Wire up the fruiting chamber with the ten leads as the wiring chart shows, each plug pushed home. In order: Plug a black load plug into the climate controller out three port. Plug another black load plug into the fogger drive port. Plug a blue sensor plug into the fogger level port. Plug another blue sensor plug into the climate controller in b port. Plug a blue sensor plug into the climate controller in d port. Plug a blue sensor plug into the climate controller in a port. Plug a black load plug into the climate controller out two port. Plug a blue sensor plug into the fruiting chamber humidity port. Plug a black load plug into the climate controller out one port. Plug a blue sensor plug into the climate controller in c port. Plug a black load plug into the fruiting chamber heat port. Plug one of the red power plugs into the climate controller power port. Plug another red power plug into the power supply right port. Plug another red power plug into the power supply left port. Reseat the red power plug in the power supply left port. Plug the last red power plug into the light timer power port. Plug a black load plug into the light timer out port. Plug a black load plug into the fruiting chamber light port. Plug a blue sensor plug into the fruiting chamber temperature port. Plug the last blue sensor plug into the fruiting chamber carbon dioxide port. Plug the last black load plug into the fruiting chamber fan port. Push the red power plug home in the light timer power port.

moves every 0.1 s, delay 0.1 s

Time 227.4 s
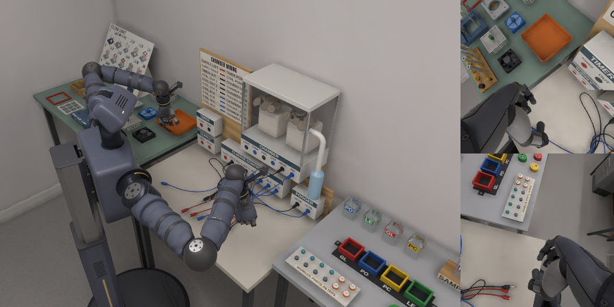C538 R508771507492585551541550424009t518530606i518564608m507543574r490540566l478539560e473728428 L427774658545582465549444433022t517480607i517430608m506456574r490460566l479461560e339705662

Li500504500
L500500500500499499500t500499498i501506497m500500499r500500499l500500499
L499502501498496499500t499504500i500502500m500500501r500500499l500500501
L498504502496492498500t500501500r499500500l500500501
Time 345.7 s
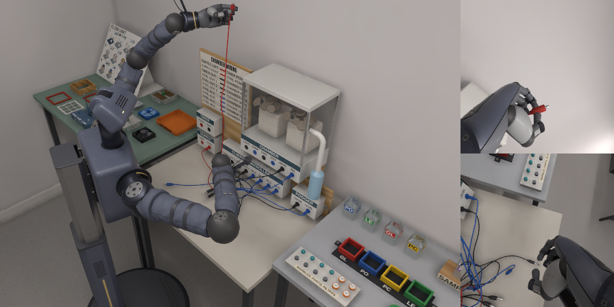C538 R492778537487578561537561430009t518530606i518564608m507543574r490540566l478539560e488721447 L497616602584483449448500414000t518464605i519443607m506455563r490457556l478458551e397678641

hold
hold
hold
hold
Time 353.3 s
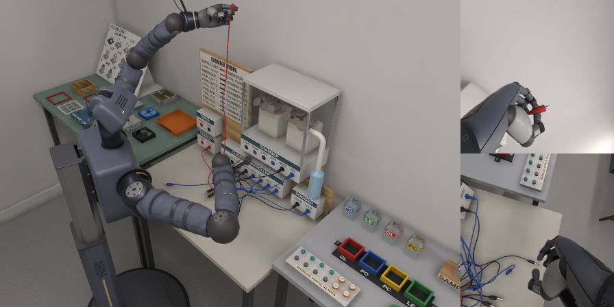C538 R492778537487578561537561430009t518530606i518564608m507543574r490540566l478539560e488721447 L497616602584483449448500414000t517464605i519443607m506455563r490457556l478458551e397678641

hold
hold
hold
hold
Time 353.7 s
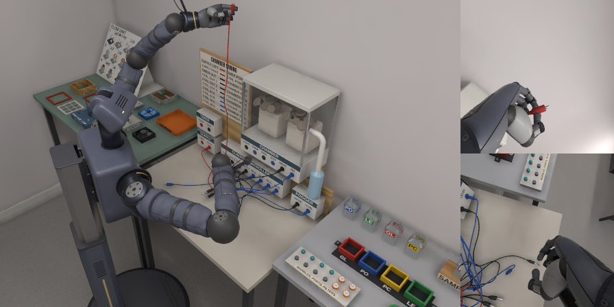C538 R492778537487578561537561430009t518530606i518564608m507543574r490540566l478539560e488721447 L497616602584483449448500414000t517464605i519443607m506455563r490457556l478458551e397678641

hold
hold
hold
hold
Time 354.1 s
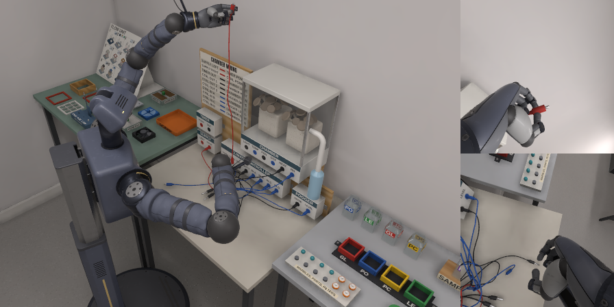C538 R492778537487578561537561430009t518530606i518564608m507543574r490540566l478539560e488721447 L497616602584483449448500414000t517464605i519443607m506455563r490457556l478458551e397678641

hold
hold
hold
hold
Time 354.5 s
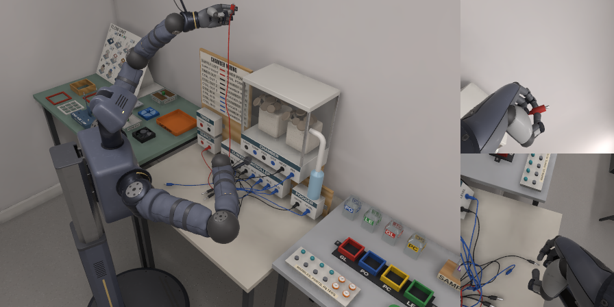C538 R492778537487578561537561430009t518530606i518564608m507543574r490540566l478539560e488721447 L497616602584483449448500414000t517464605i519443607m506455563r490457556l478458551e397678641

hold
hold
hold
hold
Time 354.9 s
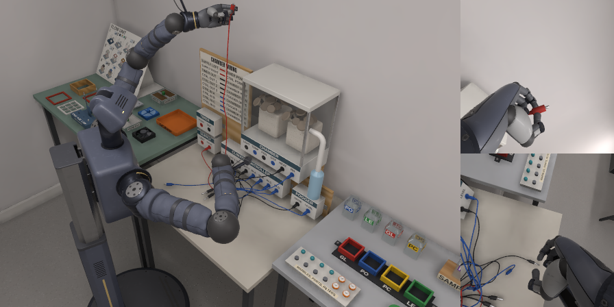C538 R492778537487578561537561430009t518530606i518564608m507543574r490540566l478539560e488721447 L497616602584483449448500414000t517464605i519443607m506455563r490457556l478458551e397678641

hold
hold
hold
hold
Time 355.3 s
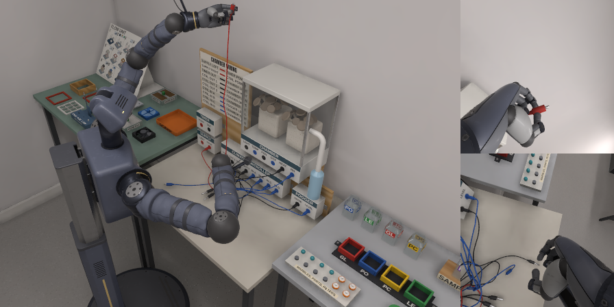C538 R492778537487578561537561430009t518530606i518564608m507543574r490540566l478539560e488721447 L497616602584483449448500414000t517464605i519443607m506455563r490457556l478458551e397678641

hold
hold
hold
hold
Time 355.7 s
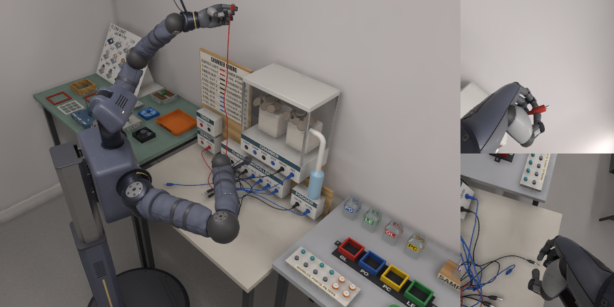C538 R492778537487578561537561430009t518530606i518564608m507543574r490540566l478539560e488721447 L497616602584483449448500414000t517464605i519443607m506455563r490457556l478458551e397678641

hold
hold
hold
hold
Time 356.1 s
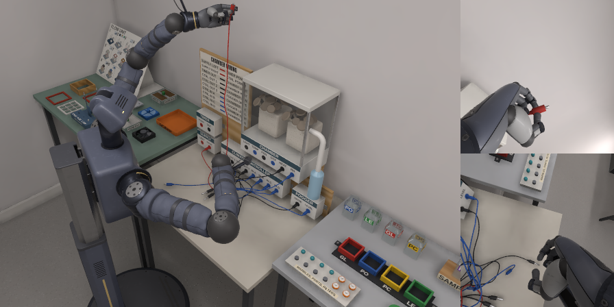C538 R492778537487578561537561430009t518530606i518564608m507543574r490540566l478539560e488721447 L497616602584483449448500414000t517464605i519443607m506455563r490457556l478458551e397678641

hold
hold
hold
L492503506
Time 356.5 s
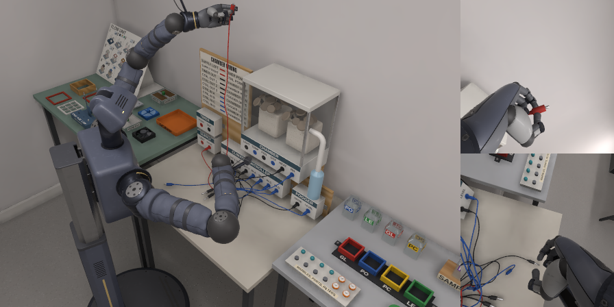C538 R492778537487578561537561430009t518530606i518564608m507543574r490540566l478539560e488721447 L497616602584483449448500414000t517464605i519443607m506455563r490457556l478458551e397678641

L484507512
L476511517e477509520
L471513521
L469513522
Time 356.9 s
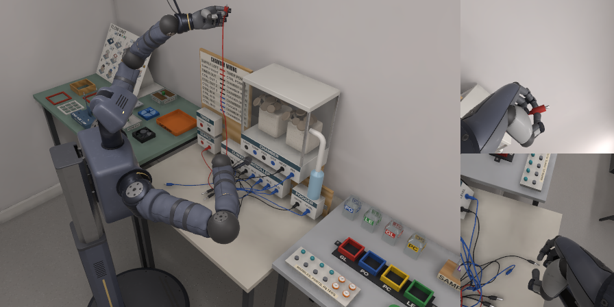C538 R493778537486578561537561430009t518530606i518564608m507543574r490540566l478539560e488721447 L490619607584483449449500414000t517464605i519443607m506455563r490457556l478458551e391680646

L471514521
L472514520
L472514520
L471513520
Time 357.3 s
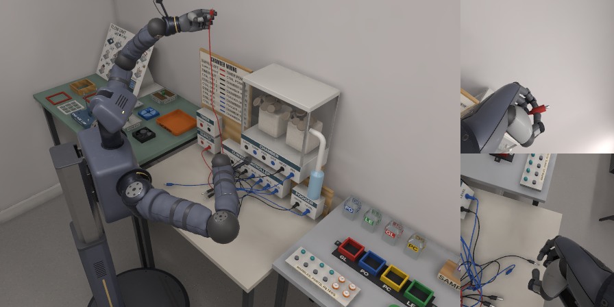C538 R492778537487578561537561430009t518530606i518564608m507543574r490540566l478539560e488721447 L477625617584483449449500414000t517464605i519443607m506455563r490457556l478458551e379687656

L470513521
L470513521
L471514521e470519511
L471513520500500500500
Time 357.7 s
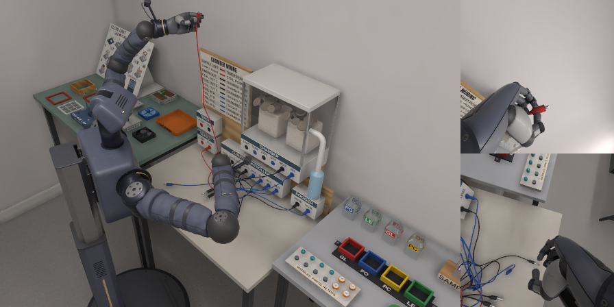C538 R492778537487578561537561430009t518530606i518564608m507543574r490540566l478539560e488721447 L466631625585483449449500414000t517464605i519443607m506455563r490457556l478458551e368696663

L470513520
L471516518
L472519516
L473523513
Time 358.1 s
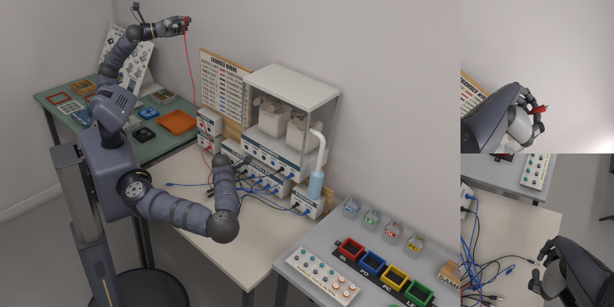C538 R492778537487578561537561430009t518530606i518564608m507543574r490540566l478539560e488721447 L451638634585482450449500414000t517464605i519443607m506455563r490457556l478458551e355705666

L474526509
L476529504
L479531501
L480532499
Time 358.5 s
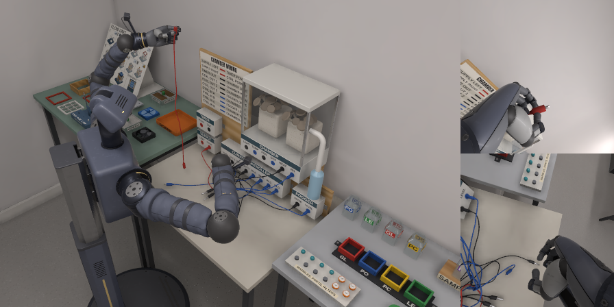C538 R492778537487578561537561430009t518530606i518564608m507543574r490540566l478539560e488721447 L440650637585482450449500414000t517464605i519443607m506455563r490457556l478458551e342717667

L481533499500500501500t505475484
L483533502500499503500
L485534505501498505500
L487534508501498506500
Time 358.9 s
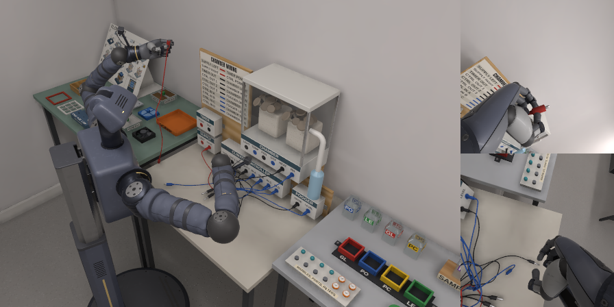C538 R492778537487578561537561430009t518530606i518564608m507543574r490540566l478539560e488721447 L433663638585484451450499414000t517464605i519443607m506455563r490457556l478458551e330729664

L490532510500498507500
L493526510500498506500e488517491
L496519508501498505500
L498510504
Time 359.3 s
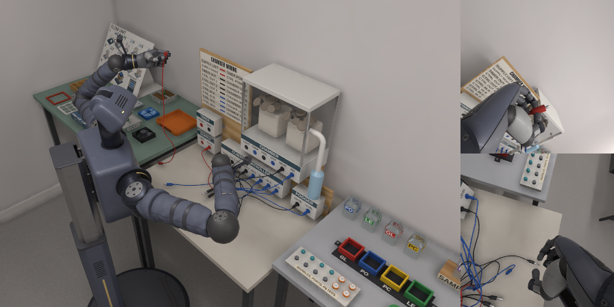C538 R492778537487578561537561430009t518530606i518564608m507543574r490540566l478539560e488721447 L428677642588491453453495412000t518464605i519443607m506455563r490457556l478458551e321738659

L500503501
L500499500500500501500
L500499500
hold
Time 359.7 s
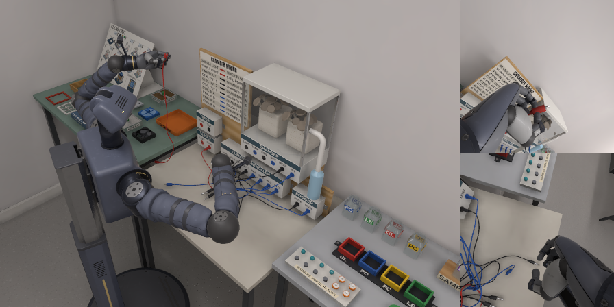C538 R492778537487578561537561430009t518530606i518564608m507543574r490540566l478539560e488721447 L428679643589494454454494412000t518464605i519443607m506455563r490457556l478458551e320739659

hold
hold
hold
hold
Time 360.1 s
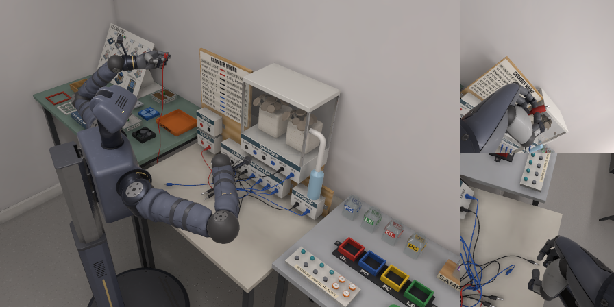C538 R492778537487578561537561430009t518530606i518564608m507543574r490540566l478539560e488721447 L428680643589494454454494411000t518464605i519443607m506455563r490457556l478458551e320739659

hold
hold
hold
hold
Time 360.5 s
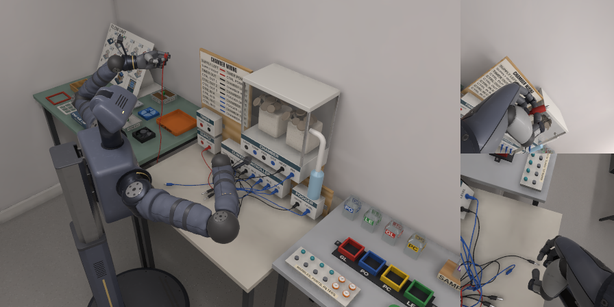C538 R492778537487578561537561430009t518530606i518564608m507543574r490540566l478539560e488721447 L428679643589494454454494411000t518464605i519443607m506455563r490457556l478458551e320739659

hold
hold
hold
hold
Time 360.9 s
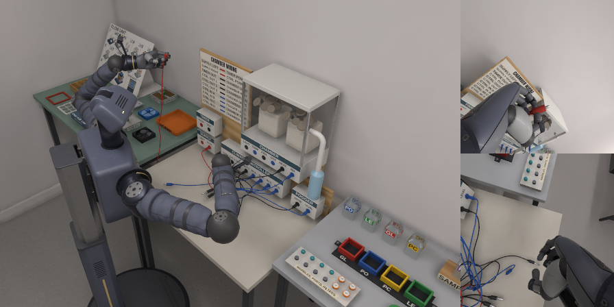C538 R492778537487578561537561430009t518530606i518564608m507543574r490540566l478539560e488721447 L428679643589494454454494411000t518464605i519443607m506455563r490457556l478458551e320739659

hold
hold
hold
hold
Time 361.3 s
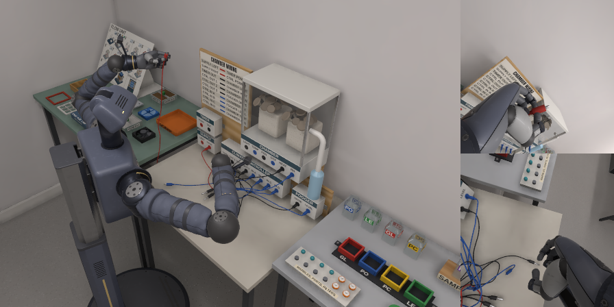C538 R492778537487578561537561430009t518530606i518564608m507543574r490540566l478539560e488721447 L428679643589494454454494411000t518464605i519443607m506455563r490457556l478458551e320739659

hold
hold
hold
hold
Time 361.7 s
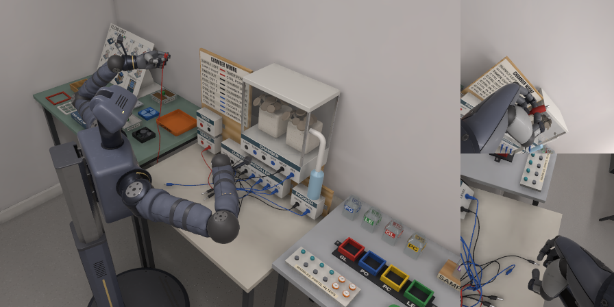C538 R492778537487578561537561430009t518530606i518564608m507543574r490540566l478539560e488721447 L428679643589494454454494411000t518464605i519443607m506455563r490457556l478458551e320739659

hold
hold
hold
hold
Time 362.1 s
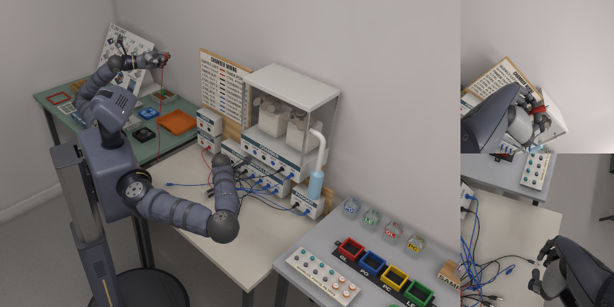C538 R492778537487578561537561430009t518530606i518564608m507543574r490540566l478539560e488721447 L428679643589494454454494411000t518464605i519443607m506455563r490457556l478458551e320739659

hold
hold
L501492498500501498500
L501483497500501496500
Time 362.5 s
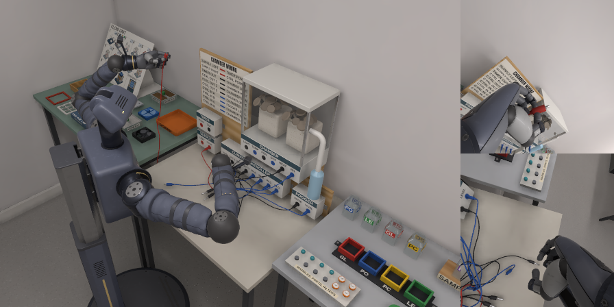C538 R492778537487578561537561430009t518530606i518564608m507543574r490540566l478539560e488721447 L428679643589494454454494412000t518464605i519443607m506455563r490457556l478458551e320739659

L502478497500502496500
L502476497500502495500
L503476496500502495500
L504477495500502495500
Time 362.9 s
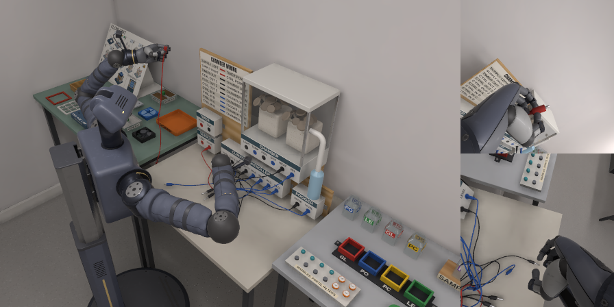C538 R492778537487578561537561430009t518530606i518564608m507543574r490540566l478539560e488721447 L429669641587488452451498413000t518464605i519443607m506455563r490457556l478458551e324735661

L509480493499502496500
L514484490499501497500
L518490488500500498500
L520496486500500499500
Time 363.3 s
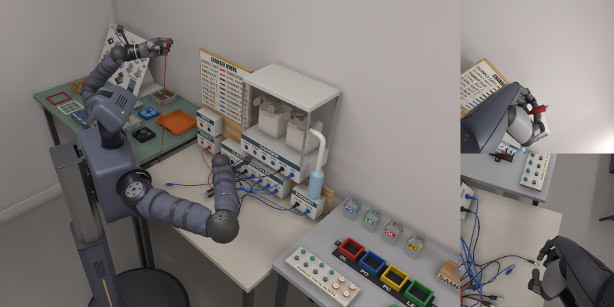C538 R492778537487578561537561430009t518530606i518564608m507543574r490540566l478539560e488721447 L433661638585483450449500414000t518464605i519443607m506455563r490457556l478458551e330729664

L521499486
L520499487
L520500487
L521500486
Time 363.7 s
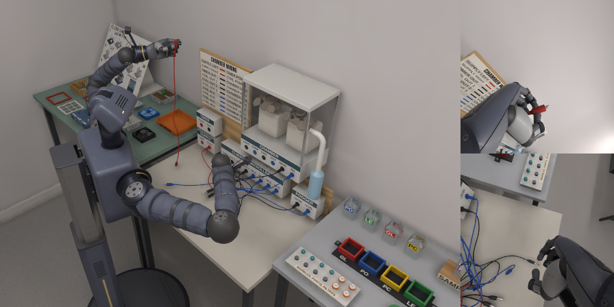C538 R492778537487578561537561430009t518530606i518564608m507543574r490540566l478539560e488721447 L442660632585483450449500414000t518464605i519443607m506455563r490457556l478458551e338723667

L521499486e518483502
L521500486
L520500485
L520501486
